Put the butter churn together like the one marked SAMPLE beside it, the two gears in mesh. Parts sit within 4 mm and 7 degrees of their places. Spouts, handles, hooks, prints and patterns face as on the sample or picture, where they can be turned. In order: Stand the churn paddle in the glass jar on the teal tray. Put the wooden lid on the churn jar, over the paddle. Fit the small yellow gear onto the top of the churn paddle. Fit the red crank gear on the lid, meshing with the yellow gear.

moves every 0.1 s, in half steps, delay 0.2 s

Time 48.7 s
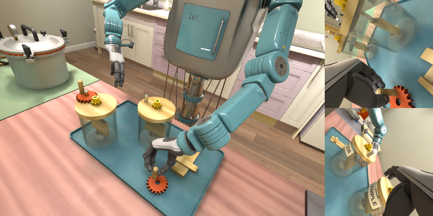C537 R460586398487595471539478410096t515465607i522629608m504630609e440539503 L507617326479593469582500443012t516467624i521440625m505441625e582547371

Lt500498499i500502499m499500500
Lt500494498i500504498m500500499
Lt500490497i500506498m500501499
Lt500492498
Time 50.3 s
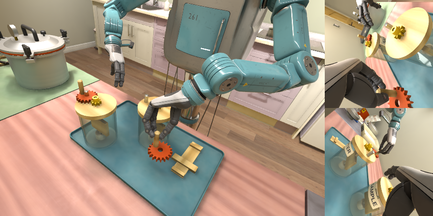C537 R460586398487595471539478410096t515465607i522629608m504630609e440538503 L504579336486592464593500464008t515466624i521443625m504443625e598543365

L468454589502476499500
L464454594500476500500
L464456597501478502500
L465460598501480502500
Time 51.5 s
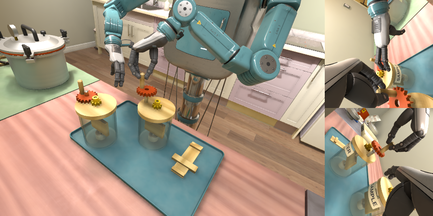C537 R460586398487595471539478410096t515465607i522629608m504630609e440538503 L489566377497592462600500495008t515466624i521443625m504443625e577549375

hold
L502506499506498501500
L502514499508498501500
L502518499508500501500
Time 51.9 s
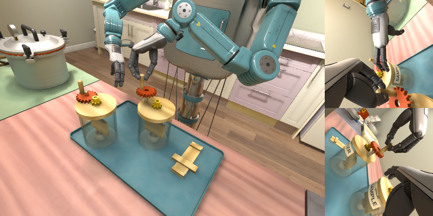C537 R460586398487595471539478410096t515465607i522629608m504630609e440538503 L489567377498593464600501495008t515466624i521443625m504443625e578549375

L502520499506500501500
L502520499
L500520500
L500520500
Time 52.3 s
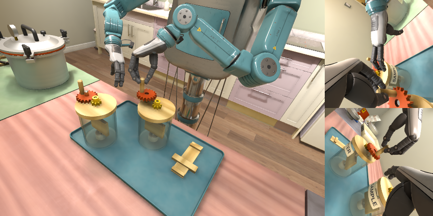C537 R460586398487595471539478410096t515465607i522629608m504630609e440538503 L489571377497595467600501495008t515466624i521443625m504443625e580551376

L500518500
L500518500
L500516500
L500510500
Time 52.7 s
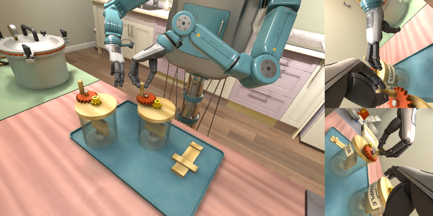C537 R460586398487595471539478410096t515465607i522629608m504630609e440538503 L489575377497594467600501495008t515466624i521443625m504443625e581552377

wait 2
Lt500495499i500504499m500501500
L500498500t501500500i500500501m500501500
Lt500501500i500499500m500499500
Lt500501500i500498500m500498500
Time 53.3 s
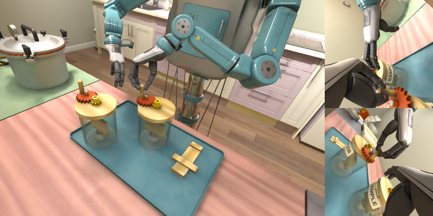C537 R460586398487595471539478410096t515465607i522629608m504630609e440538503 L489575377497594467600501495009t515466624i521442626m504442625e581552377

Lt500502499i500498499m500497499
L500498500t500503500i500497500m500497500
L504484502501500502500t500508500i500491500m500492500
L512470506t500506501m500492501
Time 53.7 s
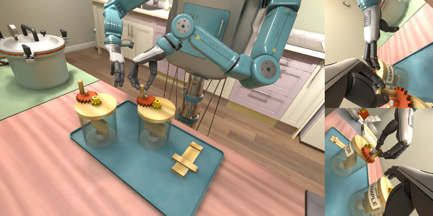C537 R460586398487595471539478410096t515465607i522629608m504630609e440538503 L489575377497594467600501495014t515469624i521440626m504439624e581552377

L529458511505502506500t500504500
L545454518509502511500
L558456523511504514500
L561460526511504514500
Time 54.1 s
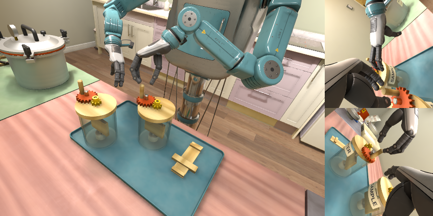C537 R460586398487595471539478410096t515465607i522629608m504630609e440538503 L496566381491595472600508494028t515474624i521432626m504432625e585552375

L550472522509504511500
L534482514505502506500
L516492508
hold
